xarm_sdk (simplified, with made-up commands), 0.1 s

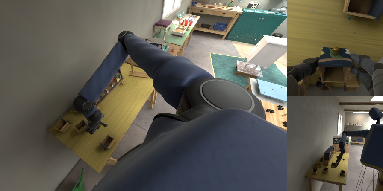R 562 18 127, 36 15 -92, -36 93 1, 65, tips 0 -44 177, 15 43 178, -15 43 178. Base. Camera 111 -55 864, 43 -42 -80, -70 -71 0
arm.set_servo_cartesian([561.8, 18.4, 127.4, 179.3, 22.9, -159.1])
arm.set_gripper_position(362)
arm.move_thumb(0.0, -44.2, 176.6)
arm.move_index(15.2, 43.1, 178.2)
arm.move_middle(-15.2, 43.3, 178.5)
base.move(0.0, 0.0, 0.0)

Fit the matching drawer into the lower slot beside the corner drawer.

arm.set_servo_cartesian([585.6, -37.4, 131.4, 179.2, 23.0, -159.8])
arm.set_gripper_position(278)
arm.move_thumb(0.0, -30.5, 174.5)
arm.move_index(15.2, 33.1, 177.1)
arm.move_middle(-15.2, 32.3, 177.1)
